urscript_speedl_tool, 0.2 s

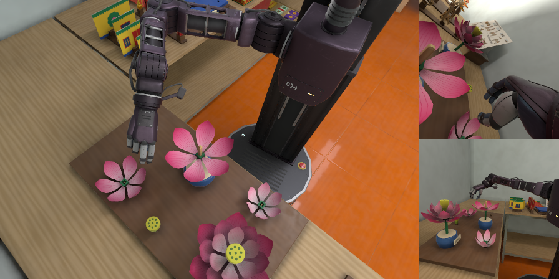R -133 554 291, -23 94 -26, 9 -24 -97, 26, tips 13 20 104, 20 59 106, 5 59 105, -9 34 55, -18 33 50. Base. Camera 752, 3 86 52, 100 -4 0

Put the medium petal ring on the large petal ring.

speedl(in_tool([-0.114, 0.002, 0.094, 0.05, -0.04, 1.01]), a=5)
rq_move(170)
set_thumb([0.000, 0.000, 0.000])
set_index([0.000, 0.000, 0.000])
set_middle([0.000, 0.000, 0.000])
set_ring([0.000, 0.000, 0.000])
set_little([0.000, 0.000, 0.000])
set_base([0.000, 0.000, 0.00])
